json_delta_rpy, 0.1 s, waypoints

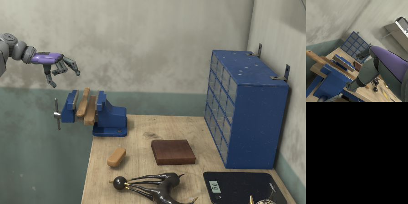R 634 180 1081, 35 -35 -87, 61 -61 50, 85, tips 15 -2 122, 24 97 121, 6 98 123, -9 32 79, -18 32 71. Camera -183 -943 1554, 71 60 -37, 67 -74 6

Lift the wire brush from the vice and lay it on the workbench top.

{"arm": {"position": {"x": 65.4, "y": 21.5, "z": -15.5}, "rotation": {"roll": 11.7, "pitch": 6.4, "yaw": 1.5}, "grip": 0.62, "thumb": {"thumb_x": 0.1, "thumb_y": 14.6, "thumb_z": 0.0}, "index": {"index_x": 0.0, "index_y": -14.6, "index_z": 2.0}, "middle": {"middle_x": 0.0, "middle_y": -16.2, "middle_z": 0.0}, "ring": {"ring_x": -0.2, "ring_y": 0.0, "ring_z": -0.1}, "little": {"little_x": 0.5, "little_y": 0.3, "little_z": 0.0}}}
